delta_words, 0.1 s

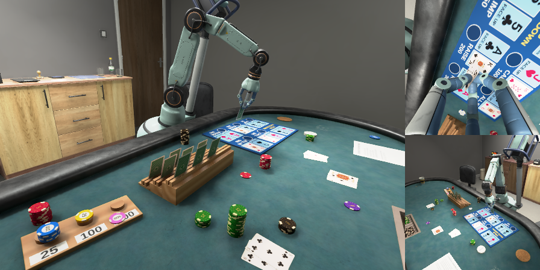R 232 242 1112, -18 97 14, 75 23 -63, 1, tips 0 -9 146, 7 4 146, -6 4 146. Base. Camera 1148, 2 35 94, 100 -5 0

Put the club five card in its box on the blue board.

R right 31 down 10 away 43 tipaway 1 cw 1 tipleft 1 close 1t500502499i497498498m504497498 B500500500
